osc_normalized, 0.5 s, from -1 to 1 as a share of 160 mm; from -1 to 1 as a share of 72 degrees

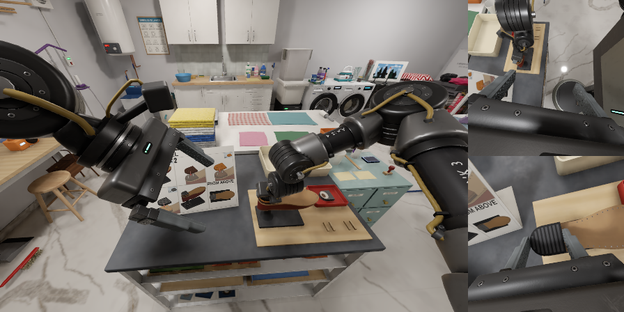R 531 -153 178, 53 1 -85, 2 -100 0, 61. L 311 42 465, 12 -65 -75, -98 6 -20, 110. Base. Camera 133 -3 665, 80 -4 -60, -5 -100 0

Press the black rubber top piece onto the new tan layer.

[0.001, 0.000, 0.091, 0.000, 0.000, 0.000, 0.11, 0.000, 0.000, 0.000, 0.000, 0.000, 0.000, -1.00, 0.000, 0.000, 0.000]
